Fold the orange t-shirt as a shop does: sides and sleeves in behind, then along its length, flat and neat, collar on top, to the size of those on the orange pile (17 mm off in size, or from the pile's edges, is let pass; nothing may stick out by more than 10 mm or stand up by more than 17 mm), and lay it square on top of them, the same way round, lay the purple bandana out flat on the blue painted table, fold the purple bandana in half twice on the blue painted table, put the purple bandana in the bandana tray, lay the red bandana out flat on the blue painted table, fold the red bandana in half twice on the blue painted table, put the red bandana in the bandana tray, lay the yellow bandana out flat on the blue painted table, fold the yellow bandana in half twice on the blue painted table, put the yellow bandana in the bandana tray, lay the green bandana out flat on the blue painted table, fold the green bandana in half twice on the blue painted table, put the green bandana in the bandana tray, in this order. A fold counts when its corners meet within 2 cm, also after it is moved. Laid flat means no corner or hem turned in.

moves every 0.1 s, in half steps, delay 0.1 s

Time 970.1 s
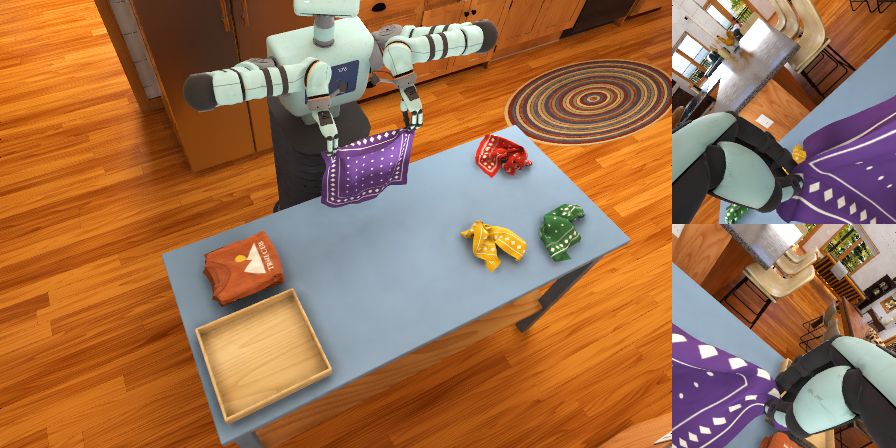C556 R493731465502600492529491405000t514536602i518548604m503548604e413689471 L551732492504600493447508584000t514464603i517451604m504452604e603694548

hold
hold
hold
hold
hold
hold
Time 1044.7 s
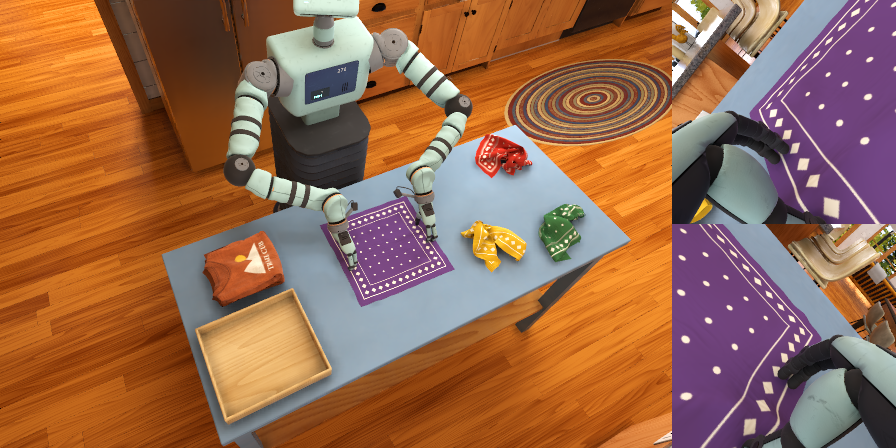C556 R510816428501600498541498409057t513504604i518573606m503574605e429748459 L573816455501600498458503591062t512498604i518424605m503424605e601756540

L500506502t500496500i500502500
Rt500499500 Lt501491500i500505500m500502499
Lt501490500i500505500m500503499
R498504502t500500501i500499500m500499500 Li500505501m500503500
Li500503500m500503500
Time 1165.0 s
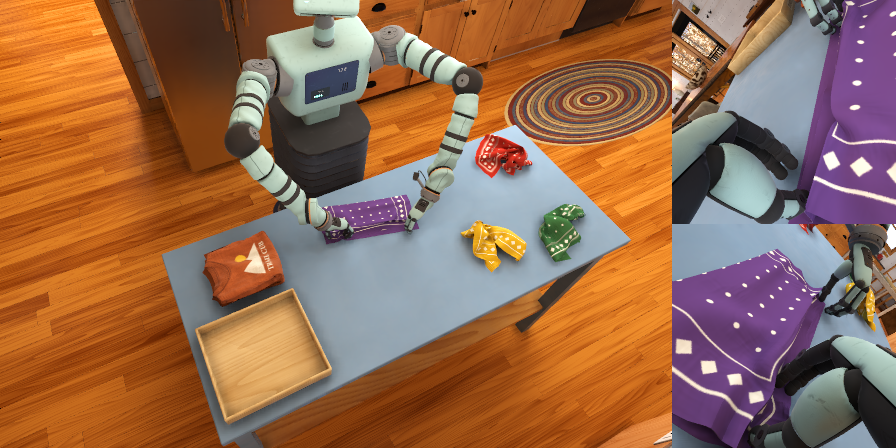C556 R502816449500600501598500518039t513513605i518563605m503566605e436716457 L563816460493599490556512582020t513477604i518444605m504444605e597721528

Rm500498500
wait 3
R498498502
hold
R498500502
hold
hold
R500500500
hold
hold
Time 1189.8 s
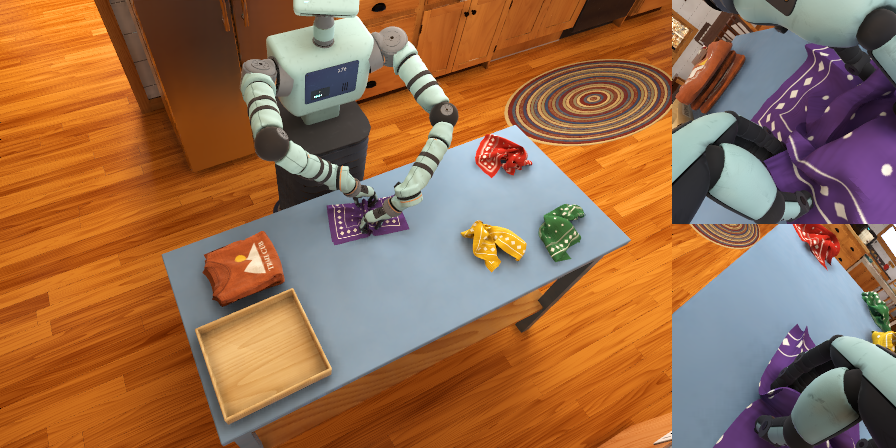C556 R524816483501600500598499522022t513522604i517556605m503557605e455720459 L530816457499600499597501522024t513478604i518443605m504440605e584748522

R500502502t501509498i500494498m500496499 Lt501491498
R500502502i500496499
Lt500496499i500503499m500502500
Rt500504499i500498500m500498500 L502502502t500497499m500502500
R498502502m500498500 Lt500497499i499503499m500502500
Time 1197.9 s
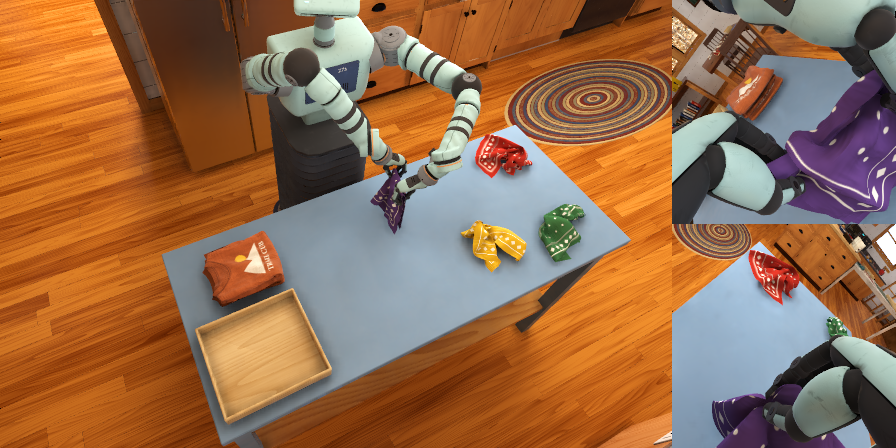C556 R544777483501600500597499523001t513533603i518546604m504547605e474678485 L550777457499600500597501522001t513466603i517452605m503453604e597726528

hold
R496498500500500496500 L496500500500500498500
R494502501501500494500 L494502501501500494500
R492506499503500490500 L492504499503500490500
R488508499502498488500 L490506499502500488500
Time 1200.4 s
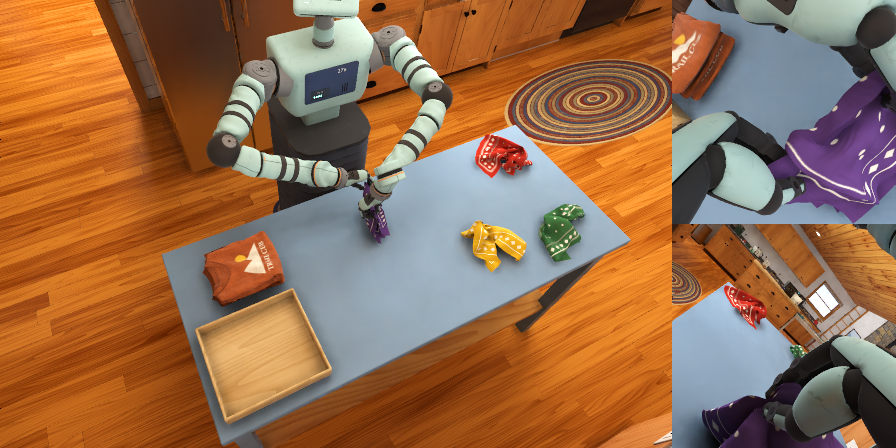C556 R524789479541591509589458521000t513533603i518546604m504547605e422725458 L530789454539592509590460520001t514466603i517453605m503453604e572721512

hold
L502496504
hold
R502496504 L502496504
hold
hold
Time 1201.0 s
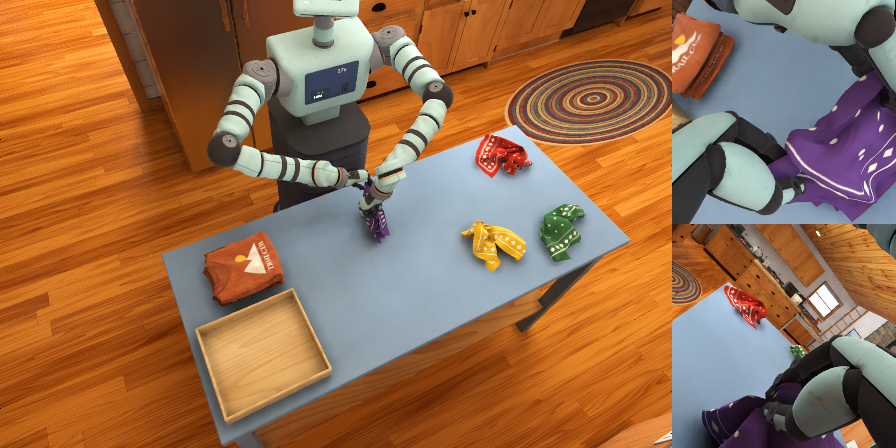C556 R524789479540591509589458521000t513533603i518546604m504547605e423725458 L530789454538592509590460520001t514466603i517453605m503453604e572721512

hold
R496500502 L496498502
R492502503 L494502503500500498500
R488506501500500498500 L488506501
R484510500 L482508500500500498500
R478514501502500498500 L478512501500500498500
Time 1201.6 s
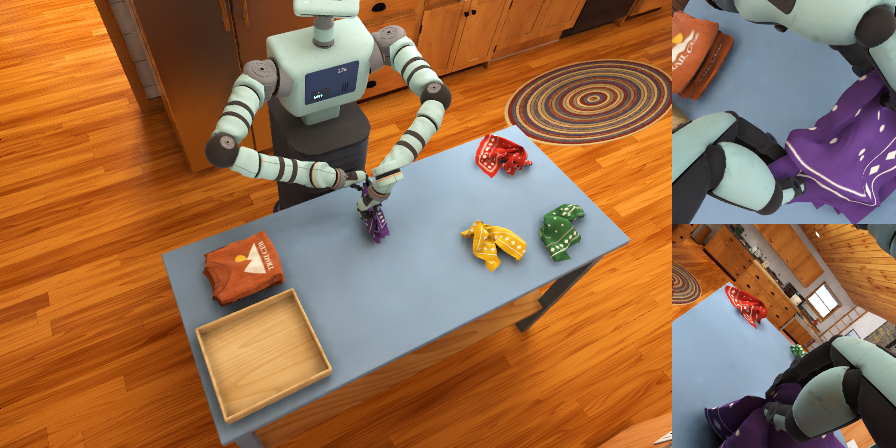C556 R522791479541591509588458521000t513533603i518546604m504547605e421726458 L528790453539591509589460520001t514466603i517453605m503453604e571722511

R474516501 L476516501500500498500
R474516501500500498500 L472518499500500498500
R472518499500500498500 L472518499
R470520500 L472518499500500498500
R472520499 L472518501
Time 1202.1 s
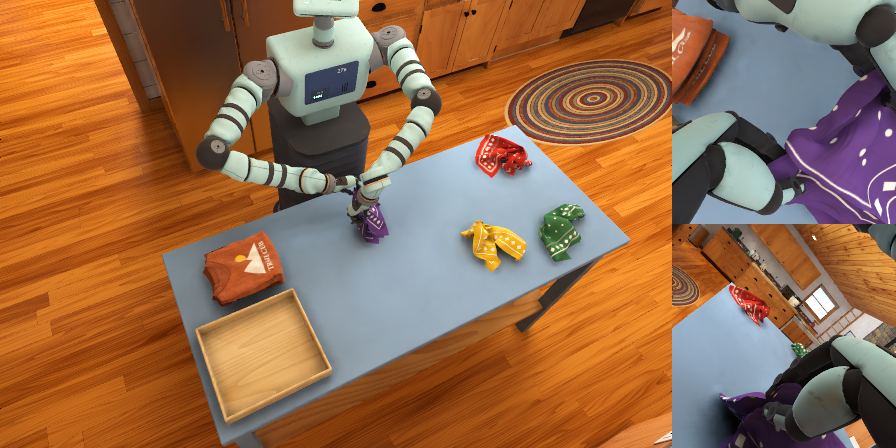C556 R515796478543590510587456520000t513533603i518546604m504547605e414731460 L521796453541591510588458520001t514466603i517453605m503453604e564725509

R476518501 L474518501498500498500
R478518501500500500500 L478518499
R478518501 L478516499
R478518499 L478518501
R478518499 L478518501e469512496
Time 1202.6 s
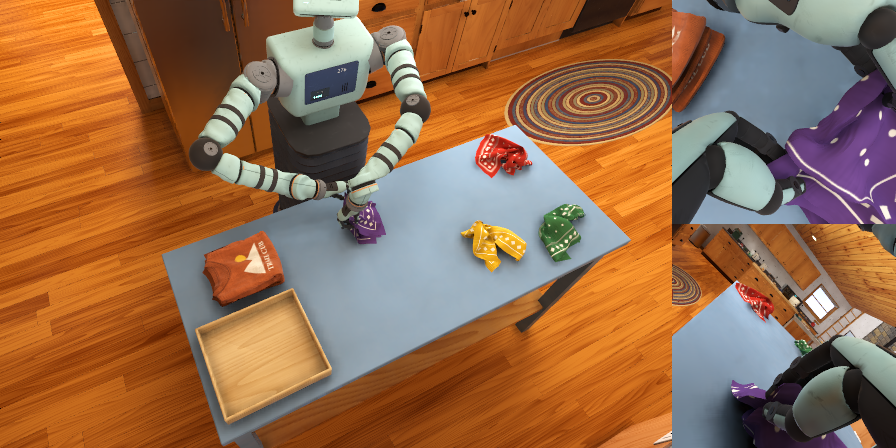C556 R508802477543590510587456520000t513533603i518546604m504547605e408734462 L514802452542590509588457521001t514466603i517453605m503453604e557730507

R478520499 L478520499
R476522499 L478520499
R478520499 L478520499
R480518499 L480518499
R480518499 L482518500
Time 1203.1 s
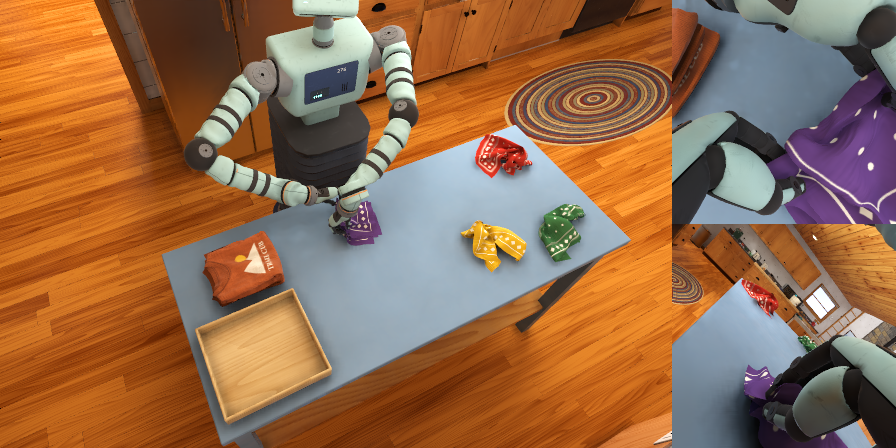C556 R501808476543590510587456520000t513533603i518546604m504547605e403737465 L507808451542590509588457521001t514466603i517453605m503453604e549734507

R482516500 L484516500
R486514502 L486512500
R492508501 L490506501
R496502500 L494502503e488520501
R498500502 L499500504
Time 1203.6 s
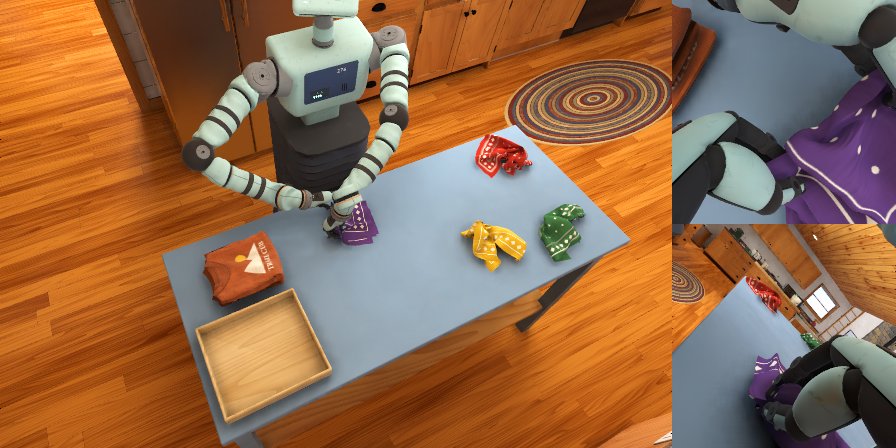C556 R497812475543590510587456520000t513533603i518546604m504547605e401739466 L503812450542590509588457521001t514466603i517453605m503453604e542739507

hold
hold
hold
R498498502500500498500 L500498504500500498500
R498500502500500496500 L499500504502500498500
R498502502500500496500 L498502502502500498500
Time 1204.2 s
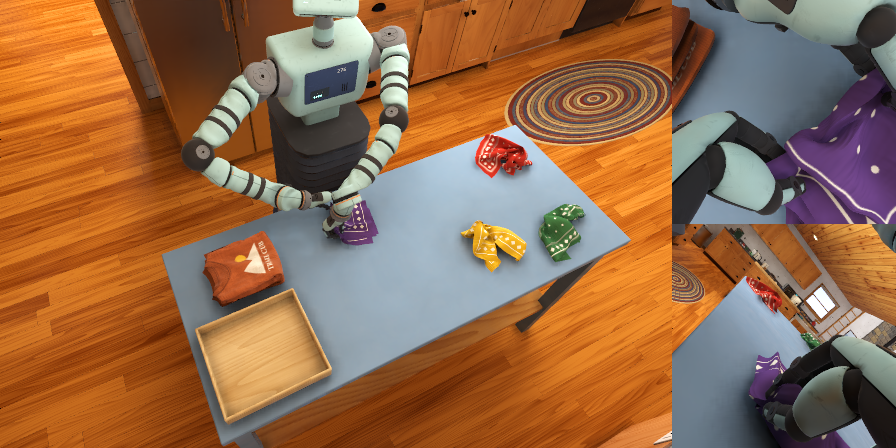C556 R497813475544589510587455520001t513533603i518546604m504547605e400740467 L503813450543590509588456521001t514466603i517453605m503453604e542740507

R498502502501500496500 L498502502501500496500
R498500502 L499500504
R498500502500500498500 L499500504500500498500
Rt501508497i499495498m500499499 L499498504500500498500t501491496i500506497m500500499
Rt500495501i499506500m500507500 Lt500505500i500495500m500492501
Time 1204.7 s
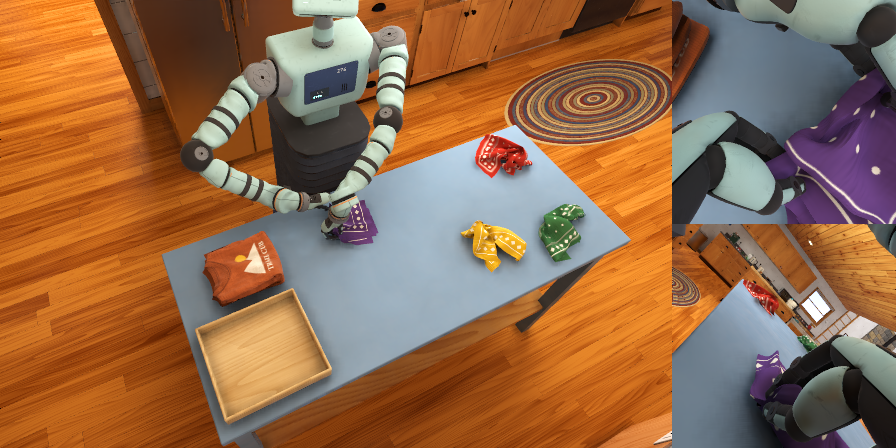C556 R496814475546588511586452520001t513533603i518546604m504547605e399742468 L502814450545589511586454520001t514466603i517453605m503453604e538742508

R498496502t500486502i500514501m500512501 Lt499515501i500488501m500487501
Rt500483502i500515501m500513501 Lt499517502i500486501m500487501
Rt500487502 Lm500492501
Rt500494500i500504500m500504500 Lt500506500i500496500m500497500
hold
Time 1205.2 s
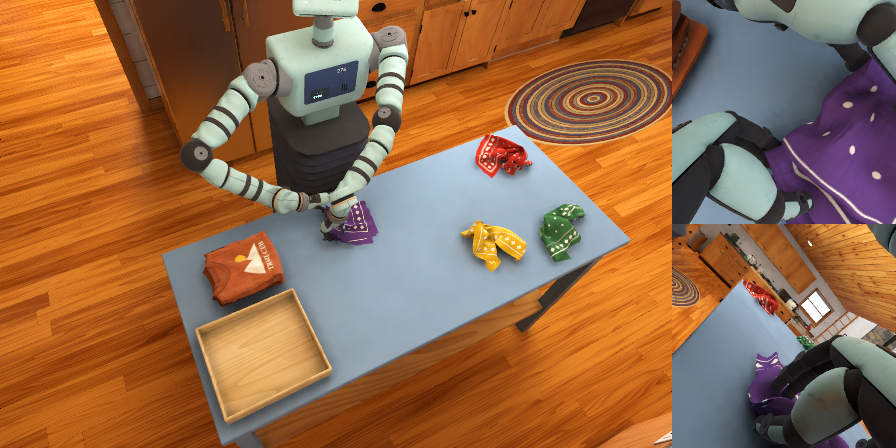C556 R496814475547588511586452520028t513519605i518560605m504560606e399742468 L502814450545588511586453520028t513481605i518440605m503440605e537742508

hold
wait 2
L500494504
R500494502
R500492502 L500494504
L500492504
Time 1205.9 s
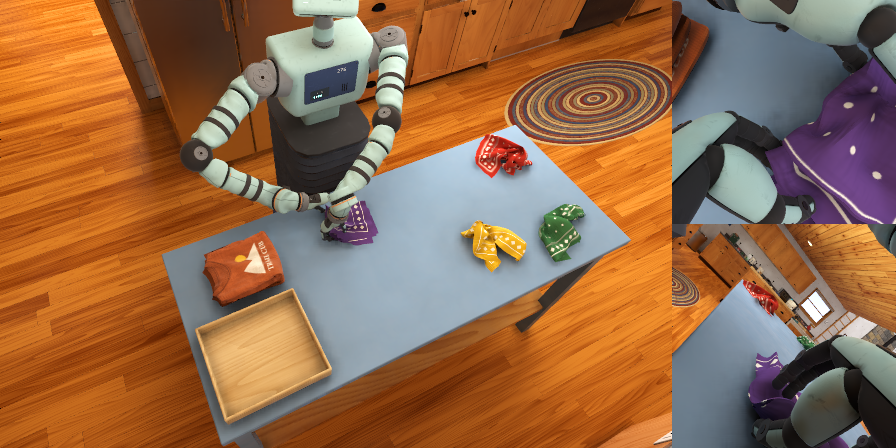C556 R496813475547588511586452520030t513518604i518560605m504561605e399742468 L502813450545588511586453520030t513482604i518439605m503439605e537742508

R498492502 L499490504
R498492502 L499490504
R496490502 L496490502
R494488501 L496490502500500502500
R492488499498500502500 L494486503498500502500
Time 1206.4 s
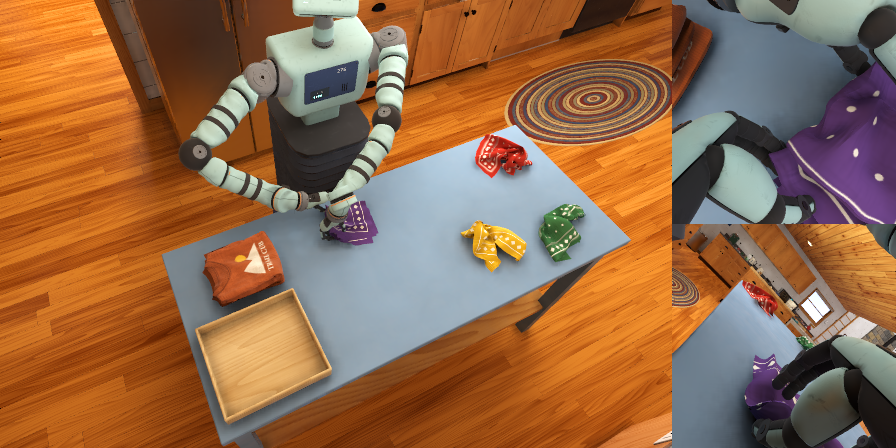C556 R495812475547588511586452520030t513518604i518560605m504561605e398740468 L501812449545589511586453520030t513482604i518439605m503439605e536741508

R492486499499500504500 L492484501499500504500
R490484501499500504500 L490482501499500506500
R490482501499500506500 L490482503499500506500
R492480501499500506500 L494480503499500506500
R496480500499500506500 L497480504499500506500
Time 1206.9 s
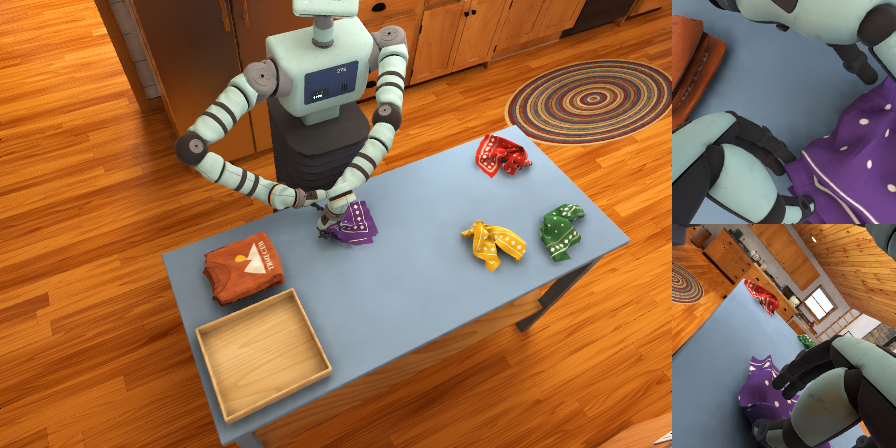C556 R492809474543590510587456520030t513518604i518560605m504561605e397735468 L498809449542590510588457520030t513482604i518439605m503439605e537739507

R500478502499500508500 L499476504497500506500
R502472504497500510500 L502472504497500508500
R502466504496500513500 L504468503498500512500
R502464504496500515500 L502466504498500512500
R504464503498500514500 L503464506498500514500
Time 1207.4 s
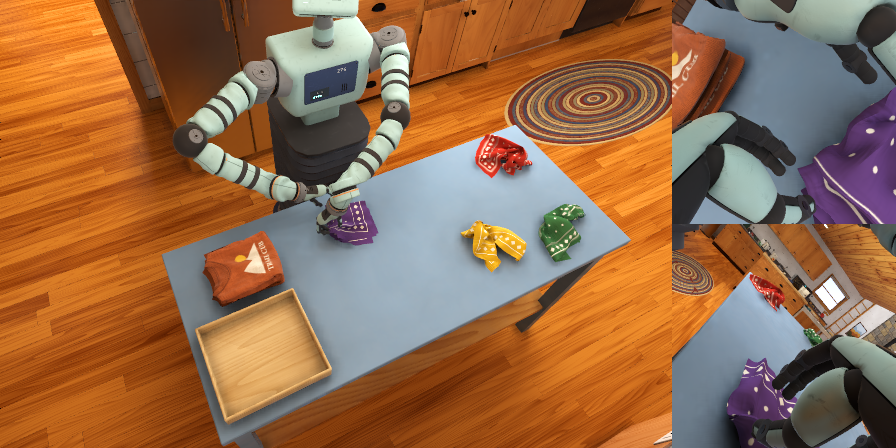C556 R491802474536593507591464521030t513518604i518560605m504561605e399724467 L497802449534594508591465521030t513482604i518439605m503439605e544736507

R504464503498498514500 L503464506496500515500e534484500
R502470504496498515500 L504468503496500515500e531486502
R502474504498500514500 L504474503496498517500
R500478502499506510500 L509478505498492512500
R496484499499510504500 L517480508497484506500
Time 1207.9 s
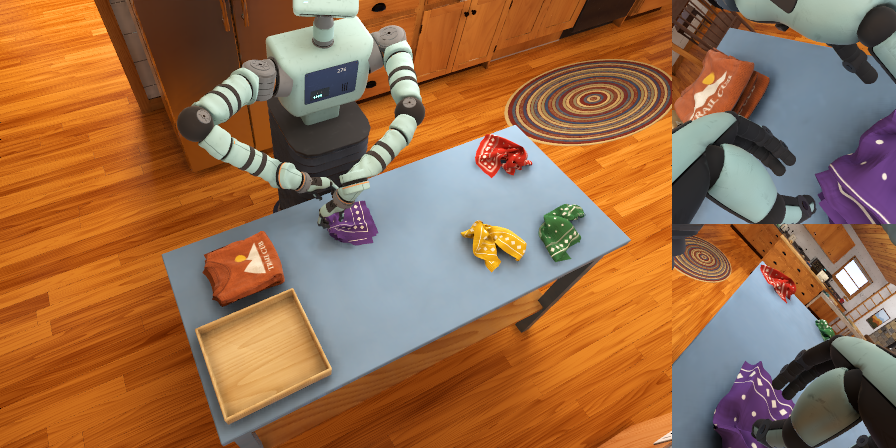C556 R492794474523597505595477522030t513518604i518560605m504561605e407708465 L498794449521598505595479523030t513482604i518439605m503439605e554732507

R494486497498510502500 L528480511497478504500
R491484495500510502500 L538482513497476504500
R489486493500512502500 L550482516497474506500
R489486491500512502500 L559484519497474506500
R487488490500512502500 L565484522497472506500e568472530
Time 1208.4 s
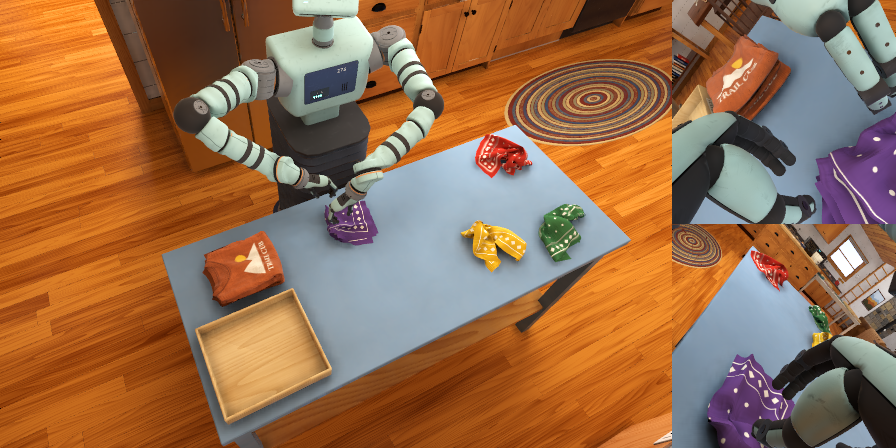C556 R489791472520598503597480512030t513518604i518560605m504561605e404704468 L506790451514599505589485542030t513482604i518439605m503439605e569726510

R484488488498510500500 L569484524495472507500e567468534
R482488488498510500500 L571484523495472507500
R482488486500510502500 L573484523497472506500
R482490488500510502500 L573488523497474506500
R484490488500510502500 L569488524497474506500
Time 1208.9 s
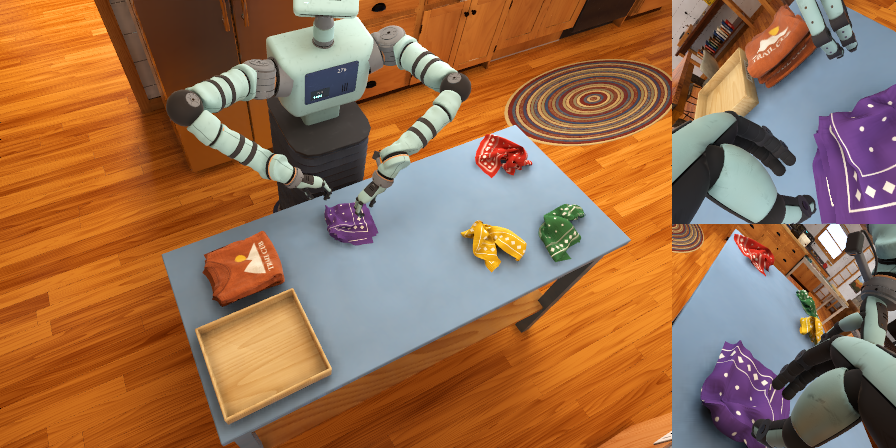C556 R485788468519598500598481502030t513518604i518560605m504561605e400701472 L525786457507600503576493565030t513482604i518439605m503439605e587718521

R484492488500508502500 L565490522497476504500
R485492490498506502500 L559490519499480504500
R487494492498506502500 L552492516499484504500
R491494493 L542492515498486502500e522488528
R493494495500502500500 L530494512498490500500
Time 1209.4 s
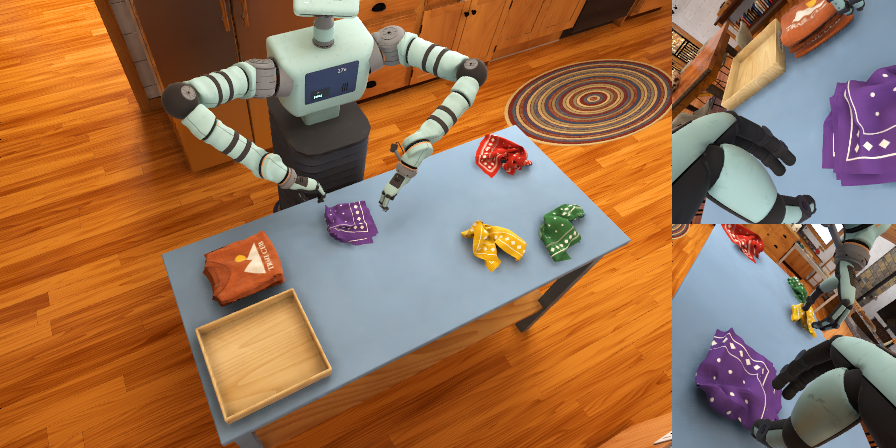C556 R480787465518598499598482495030t513518604i518560605m504561605e397699475 L542784461501600501560499580030t513482604i518439605m503439605e600715533

R496496499500502500500 L517496508498494500500
R498498500 L509496505
hold
hold
hold
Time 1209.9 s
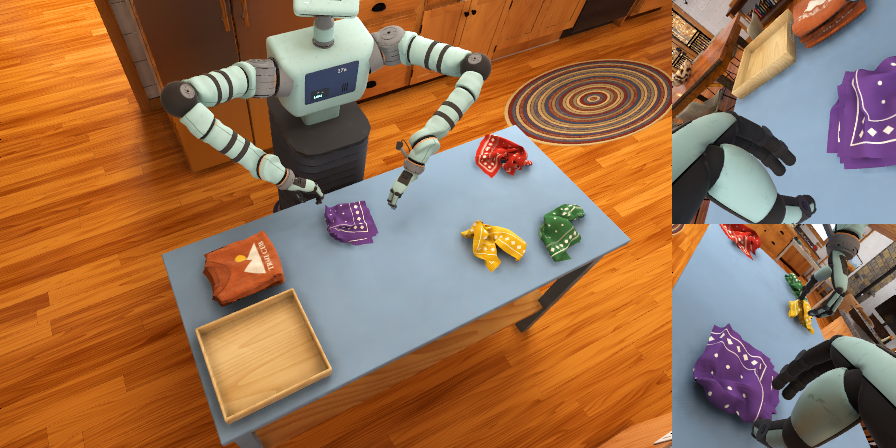C556 R479787463518598499598482493030t513518604i518560605m504561605e396698475 L547784463501600500556500583030t513482604i518439605m503439605e602713536

L496500502500496500500
L492504503500492500500
L488508503500488500500
L484510504500484500500
L478514505500480500500
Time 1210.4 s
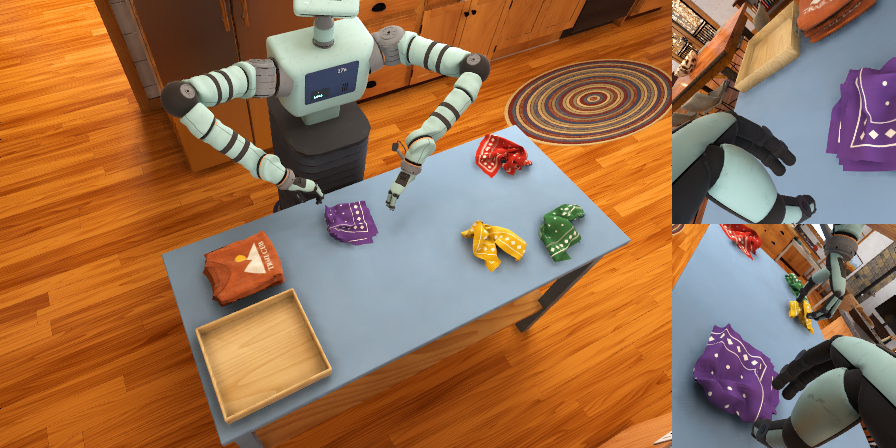C556 R479787463518598499598482493030t513518604i518560605m504561605e396698475 L545785463501600500550500587030t513482604i518439605m503439605e601713535

L476518503500476500500
L472520503500474500500
L470520504500472500500
L470522504500468502500
L470524504500468502500
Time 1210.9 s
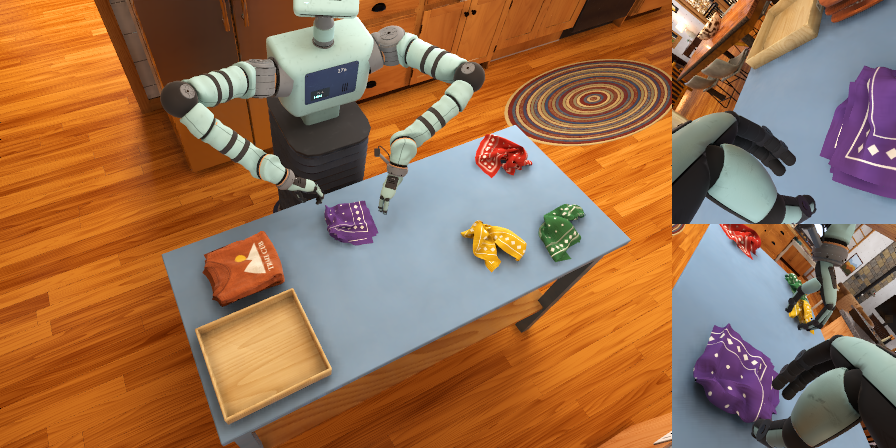C556 R479787463518598499598482493030t513518604i518560605m504561605e396698475 L537791463500600501527499596030t513482604i518439605m503439605e597716529

L470522504498470500500
L470522504498470500500e470520471
L470520504500472500500
L474518505500474500500
L478516505500478500500
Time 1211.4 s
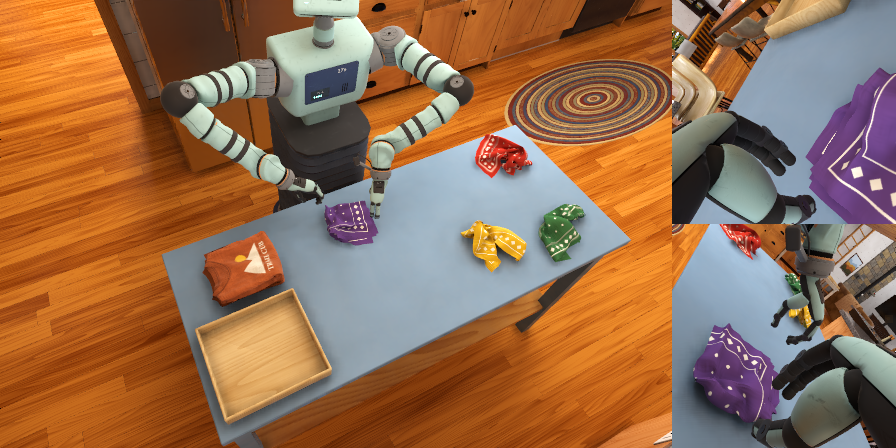C556 R479787463518598499598482493030t513518604i518560605m504561605e396698475 L529798463500600501499499600030t513482604i518439605m503439605e589723522

L482512504498482500500
L488508503498486500500
L494504503500492500500
L498500502
hold
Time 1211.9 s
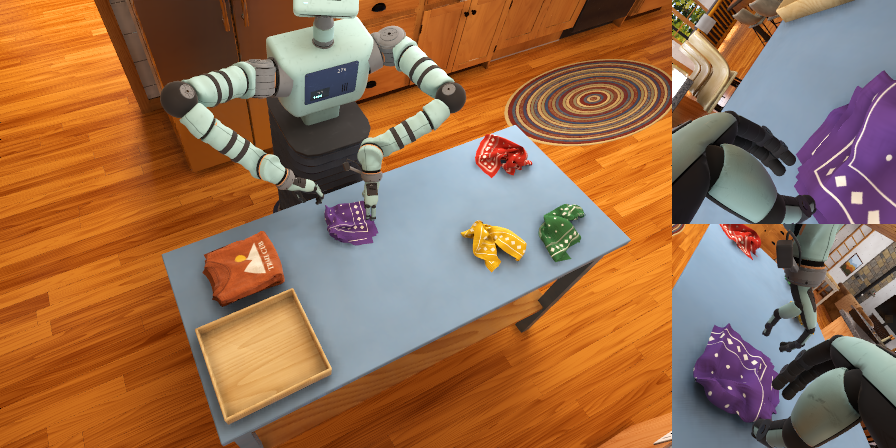C556 R479787463518598499598482493030t513518604i518560605m504561605e396698475 L526801464500600500486500599030t513482604i518439605m503439605e584726518

L500496504500500500500
hold
L500498502t500503500i500497500m500497500
L500502502500498500500m500496500
L500506502i500497500
L500512500500496500500
L500518498500494500500
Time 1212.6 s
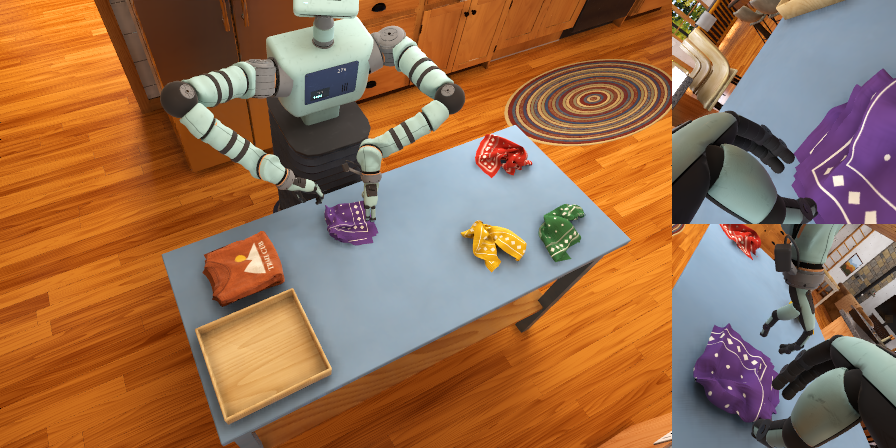C556 R479787463518598499598482493030t513518604i518560605m504561605e396698475 L525803463500600501485499599036t513485604i518436605m503436605e583727517

L500524498498492500500t500501501
L500526498498492500500
L500528498500492500500
L500528498500492498500
L500524498498494498500
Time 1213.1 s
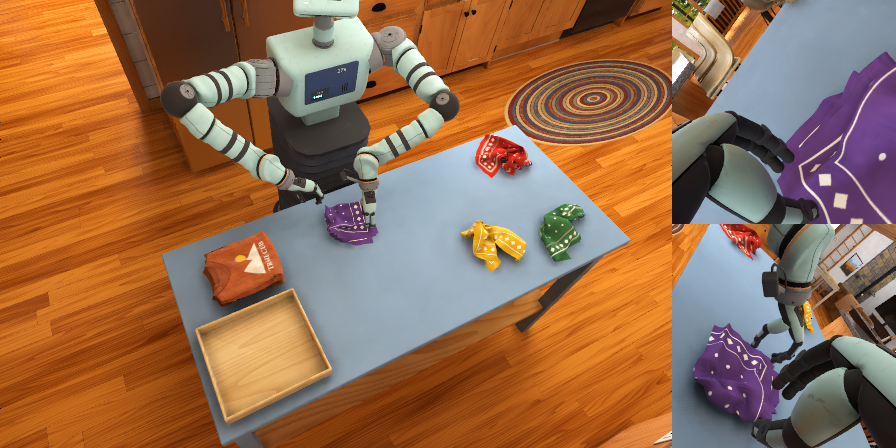C556 R479787463518598499598482493030t513518604i518560605m504561605e396698475 L525811462500600500477499597037t513486605i518436605m503435605e580733516

L500520498498494500500
L498514500
L500508502500496500500
hold
hold
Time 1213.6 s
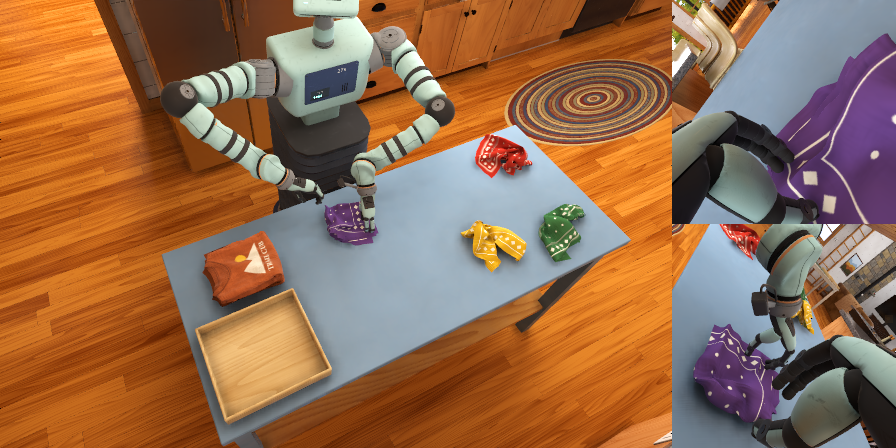C556 R479787463518598499598482493030t513518604i518560605m504561605e396698475 L525816461500600500473500596037t513486605i518436605m503435605e578738515

L500498502
hold
hold
Lt500500499
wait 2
Li500499500
hold
L500500504
hold
L500498502
R500496502 Lt500500501
hold
Lm500501500
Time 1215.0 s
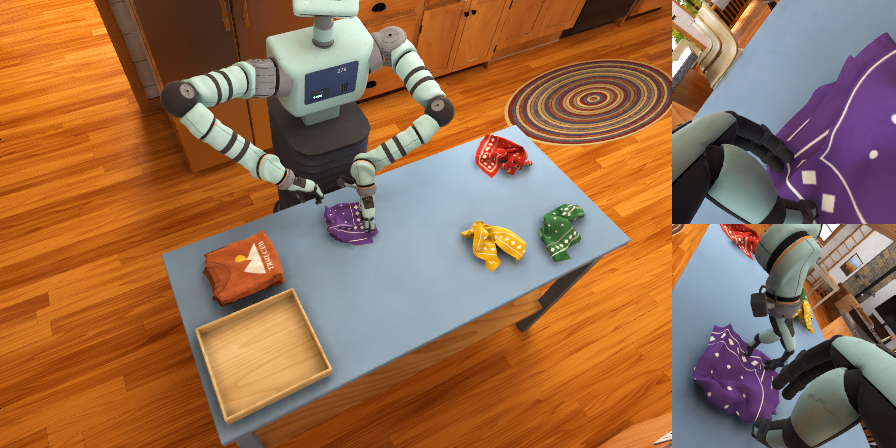C556 R479787463518598499598482493030t513518604i518560605m504561605e396698475 L525816461500600500473500596038t513486604i518436605m503435605e578738515

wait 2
Lt500499499
Lt500494499i500505500m500505500
Lt500495500
Li500505500
L502500504t500496500i500505500m500505500
Lt500496500i500505500m500505500
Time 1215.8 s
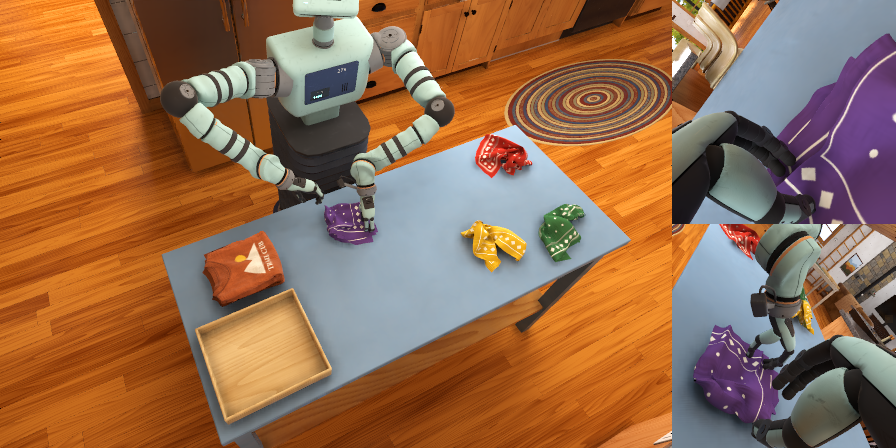C556 R479787463518598499598482493030t513518604i518560605m504561605e396698475 L525816461500600500473500596029t513481605i518440605m503440605e578738515

Lt500495500i500505500
L500500502i500505500m500505500
Lt500495500i500506500m500505500
Lt500495500i500506500m500505500
L500498504t500494500i500506500m500505500
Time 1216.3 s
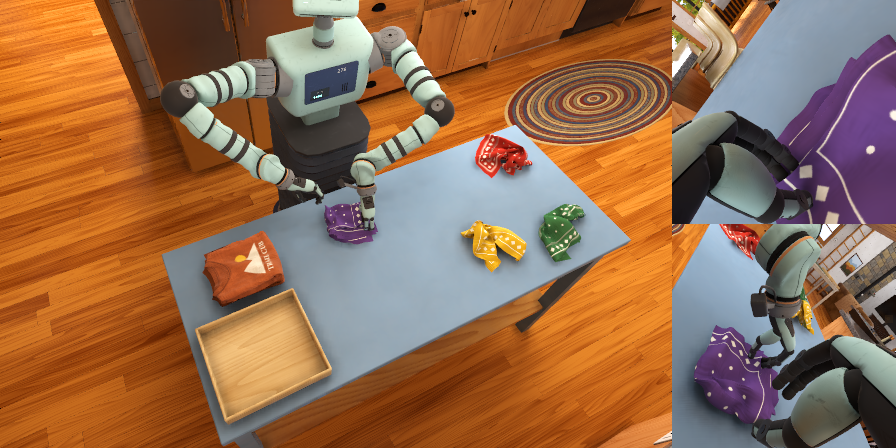C556 R479787463518598499598482493030t513518604i518560605m504561605e396698475 L525816461500600500473500596019t513477605i518445606m503446605e578738515

Lt500494500i500507500m500505500
Lt500494499i500507499m500505500
Lt500494499i500507499m500505500
Lt500494500i500507499m500505500
Lm500505500
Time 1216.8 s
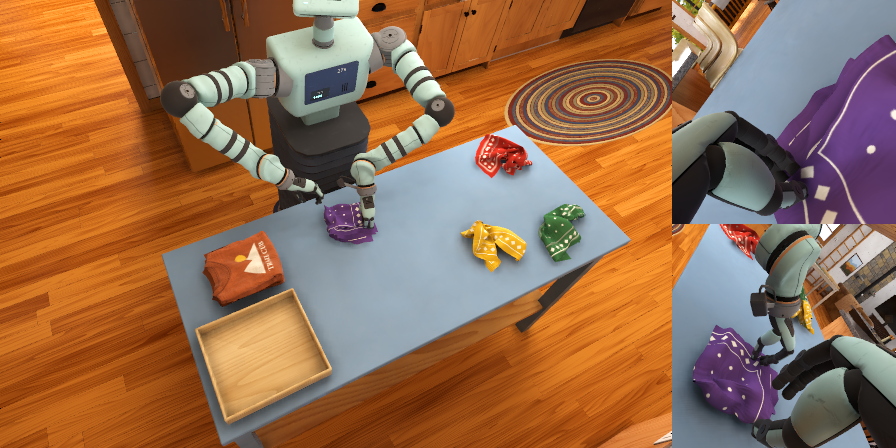C556 R479787463518598499598482493030t513518604i518560605m504561605e396698475 L525816461500600500473500596002t513469604i518454606m503454605e578738515

Lt500495500i500506499m500505500
Lt500493499i500506498m500506499
L502498502t500495499i500503499m500503499
Lt501489497i499506498m501504498
Lt501485495i498509497m501506497
hold
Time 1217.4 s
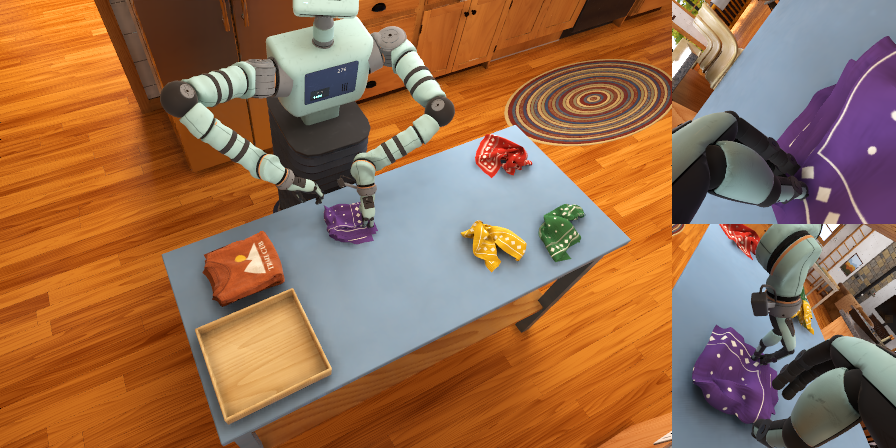C556 R479787463518598499598482493030t513518604i518560605m504561605e396698475 L525816461500600500473500596000t513469606i518456606m503457606e578738515

Lt501485495
L500498502
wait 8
L500500502
hold
L500498504
hold
hold
L502500502
hold
hold
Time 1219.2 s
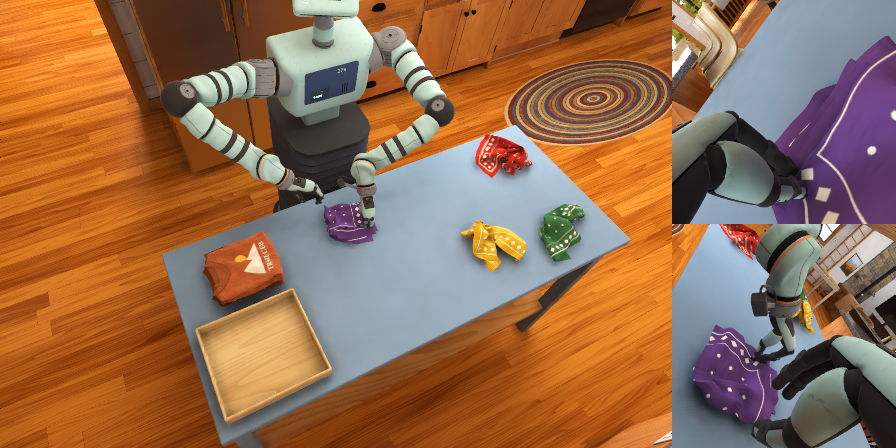C556 R479787463518598499598482493030t513518604i518560605m504561605e396698475 L525816461500600500473500596000t512468606i517457606m503457606e578738515

hold
L500498502
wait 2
Lt502482494i500510496m500506497
Lt503476490i499515493m501509495
Lt503474489i499516493
hold
L500496502
L500490502
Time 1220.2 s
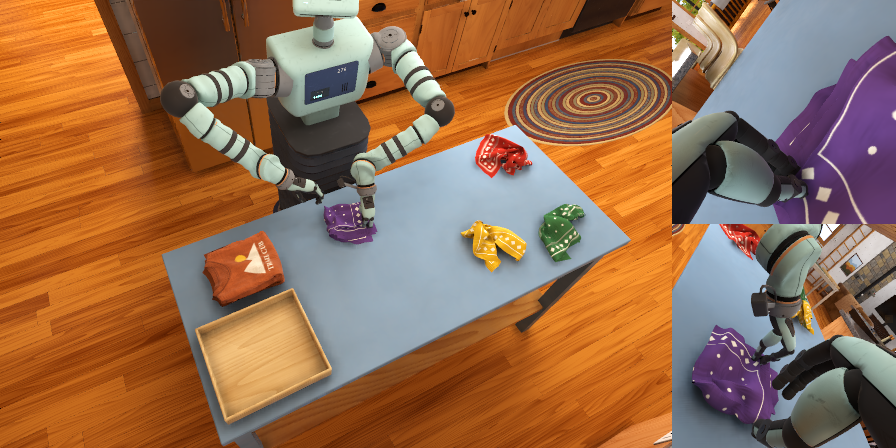C556 R479787463518598499598482493030t513518604i518560605m504561605e396698475 L525816461500600500473500596000t513468606i518457606m505457606e578738515

L500482504
L500476504
L502474502
L502472502
L500472504
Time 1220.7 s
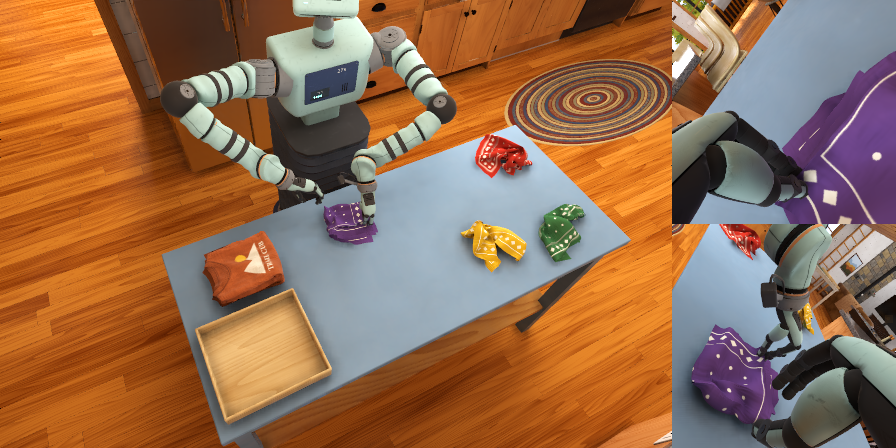C556 R479787463518598499598482493030t513518604i518560605m504561605e396698475 L525811461500600500473500596000t513468606i518457606m505457606e579735515

L500474502
L500482502
L500486502
hold
hold
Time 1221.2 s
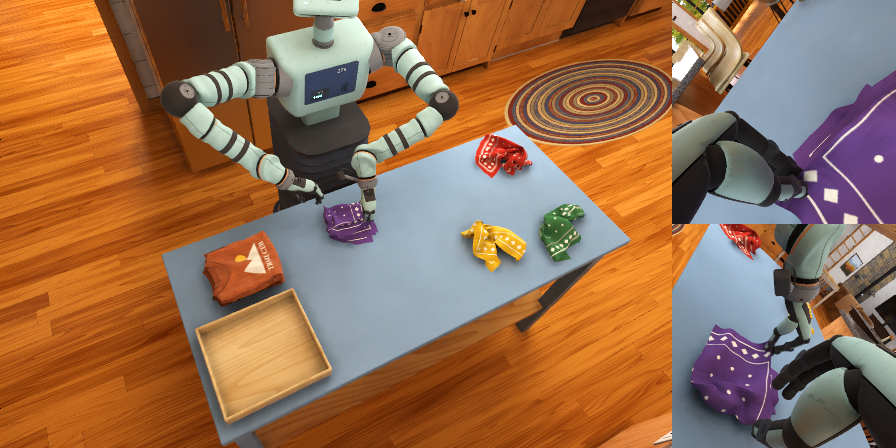C556 R479787463518598499598482493030t513518604i518560605m504561605e396698475 L525806461500600500473500596000t513468606i518457606m505457606e579731515

hold
hold
hold
hold
L502490504
L502482504
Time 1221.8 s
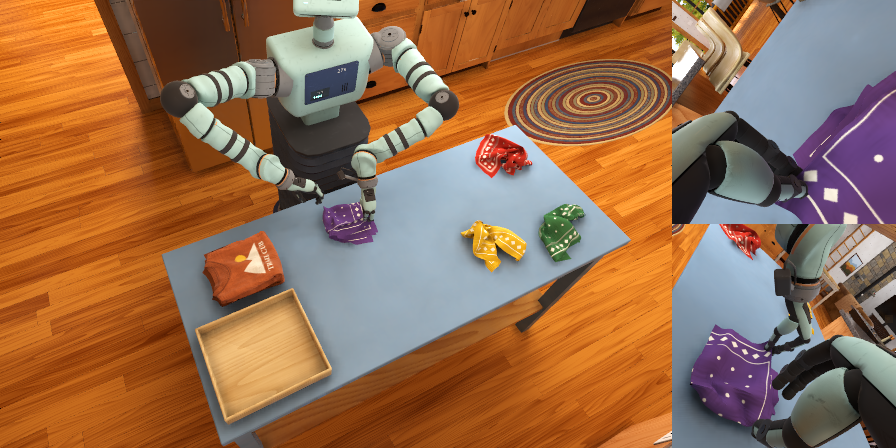C556 R479787463518598499598482493030t513518604i518560605m504561605e396698475 L525806461500600500473500596000t513468606i518457606m505457606e579731515

L502472504500502500500
L502462504
L504452503500504500500e509464505
L506446503e509460507
L504440503500504500500e513460510
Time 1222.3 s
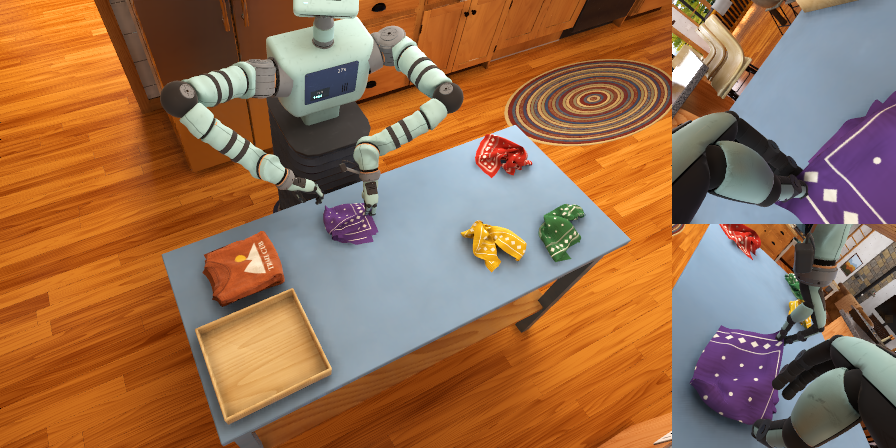C556 R479787463518598499598482493030t513518604i518560605m504561605e396698475 L526796461500600500475500597000t513468606i518457606m505457606e581725516

L506436503e511460511
L507436505500504502500e512460513
L506434503
L506438503500504500500
L507442505
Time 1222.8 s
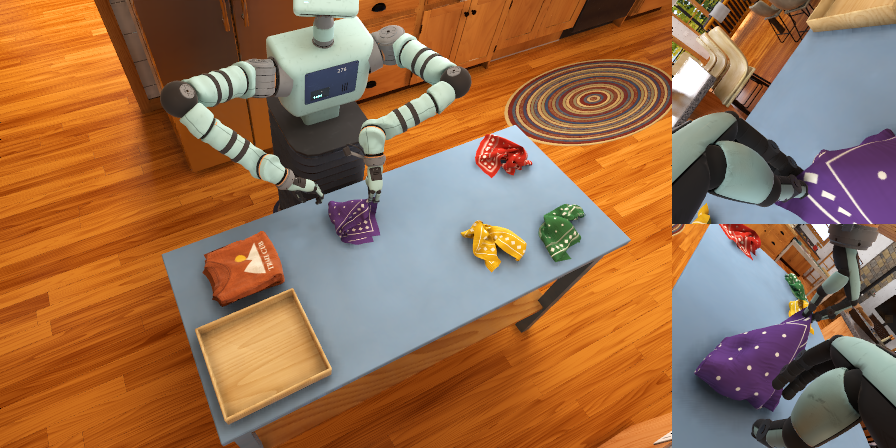C556 R479787463518598499598482493030t513518604i518560605m504561605e396698475 L527781462500600500478500597000t513468606i518457606m505457606e584714520

L509444505500500500500
L511442505500496500500
L513440504500494500500
L515436506500494500500
L517434506500494500500
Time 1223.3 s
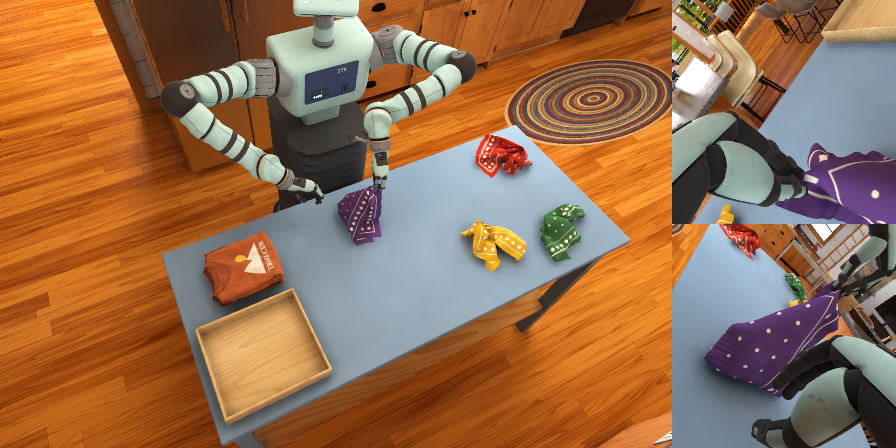C556 R479787463518598499598482493030t513518604i518560605m504561605e396698475 L530764462500600500476500597000t513468606i518457606m505457606e586704524

L519434506500492500500
L519436508500492500500
L519438508500492500500
L517442506500492500500
L517446506500494500500
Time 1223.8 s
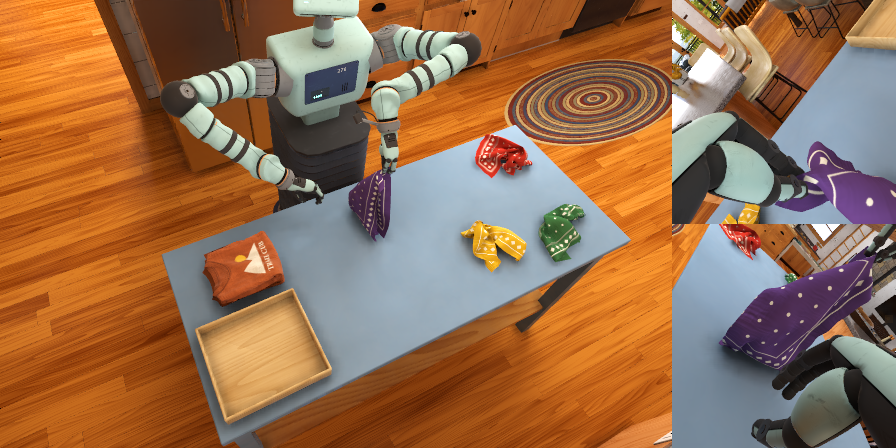C556 R479787463518598499598482493030t513518604i518560605m504561605e396698475 L535747464499600500469500595000t513468606i518457606m505457606e588693530

L515454506500494500500
L513462506500494500500
L509472505
L506482503500498500500
hold
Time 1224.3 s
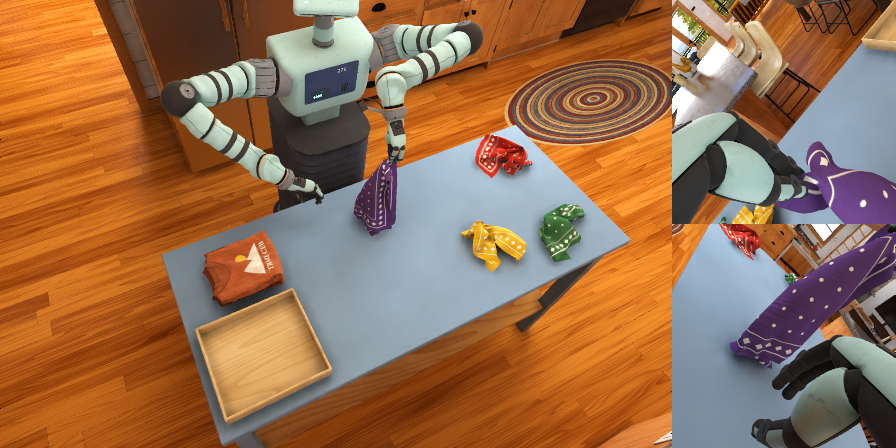C556 R479787463518598499598482493030t513518604i518560605m504561605e396698475 L538737464499600500465500594000t513468606i518457606m505457606e588688534

hold
L500496502
hold
hold
hold
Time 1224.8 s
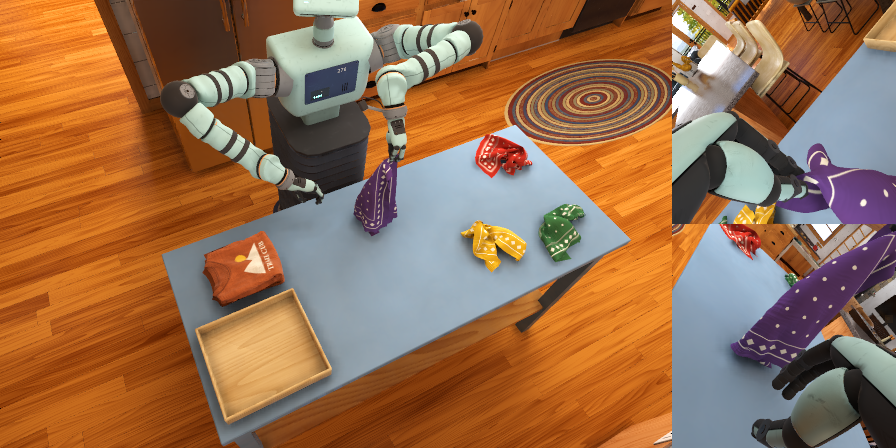C556 R479787463518598499598482493030t513518604i518560605m504561605e396698475 L538736464499600500465500593000t513468606i518457606m505457606e588687534

hold
hold
hold
hold
hold
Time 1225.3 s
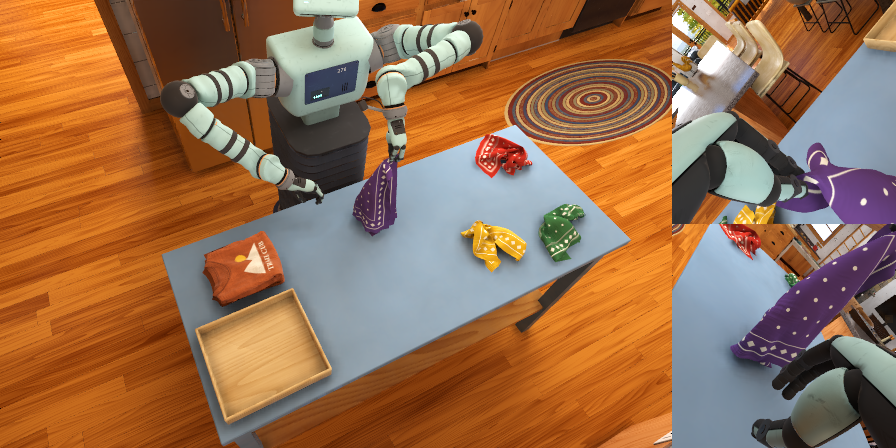C556 R479787463518598499598482493030t513518604i518560605m504561605e396698475 L538736464499600500465500594000t513468606i518457606m505457606e588687534

hold
hold
hold
hold
hold
hold
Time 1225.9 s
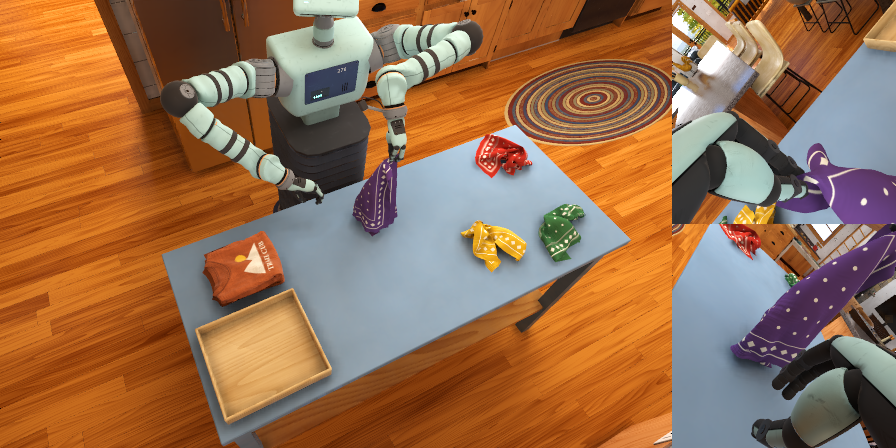C556 R479787463518598499598482493030t513518604i518560605m504561605e396698475 L538736464499600500465500594000t513468606i518457606m505457606e588687534

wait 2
R502496504500502500500t500497500i500503500m500503500 L505502505
R504496501 L509506509
R506496501500504502500 L515512510500498500500
R508496501500508502500 L522518513500496500500
R512496501500510502500 L526522515
